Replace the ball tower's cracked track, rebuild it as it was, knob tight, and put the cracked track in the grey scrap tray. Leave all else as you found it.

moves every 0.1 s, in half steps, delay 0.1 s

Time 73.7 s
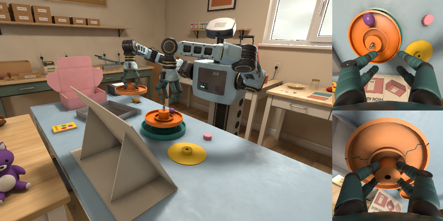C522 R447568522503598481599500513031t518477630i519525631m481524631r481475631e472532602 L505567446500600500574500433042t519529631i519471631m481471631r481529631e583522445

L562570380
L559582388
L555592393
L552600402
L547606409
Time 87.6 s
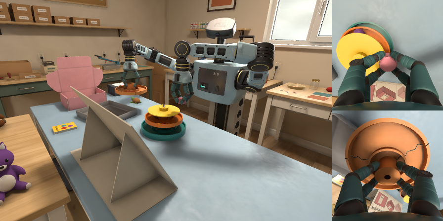C522 R447568522503598481599500513031t519477631i519525631m481523631r481474631e472532602 L515566455501600500579499439009t519512630i519488630m481490630r481513630e590517444

L412516540500492504500
L447536523500492504500
L477538511
hold
hold
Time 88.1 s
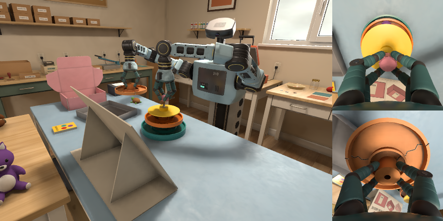C522 R447568522503598481599500513031t519477631i519525631m481523631r481474631e472532602 L498568462501600500583500444009t519513630i519488630m481489630r481513630e574520453

hold
hold
L503500499
L503502499
L503508499500494500500
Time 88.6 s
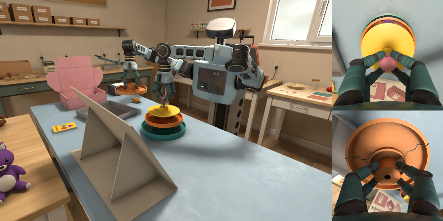C522 R447568522503598481599500513031t519477631i519525631m481523631r481474631e472532602 L497570462500600500583500444009t519513630i519488630m481489630r481513630e573521453

L503516499500488500500
L503520499500482500500
L503520499500488500500
L502514501499532502500
L502508501499582502500
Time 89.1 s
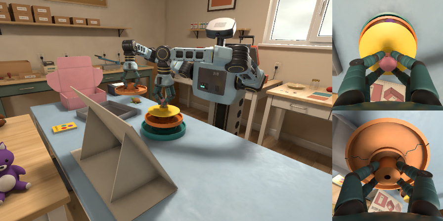C522 R447568522503598481599500513031t519477631i519525631m481523631r481474631e472532602 L497573462500600500586500450009t519513630i519488630m481489630r481513630e573521452

L502504501499622502500
L503502499500642500500
L503502499500650500500i501511496m501509497r501488495
L503502499500652500500
L503502499500654500500
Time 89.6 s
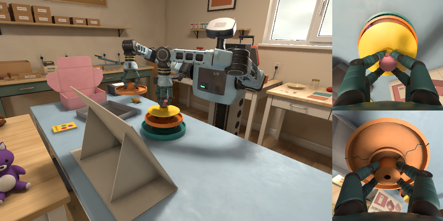C522 R447568522503598481599500513031t519477631i519525631m481523631r481474631e472532602 L497574462500600500513500401010t519513630i519487630m481489630r481513630e573525450

L501502498500654500500i501511496m501509496r501488495
L501502498500654500500t499495498i501511495m501509496r501488495
L501502498500654500500i501511495m501509496r501488495
L501502498499654502500i501511495m501510496r501488495
L501502498499654502500i501512495m501510496r501489495
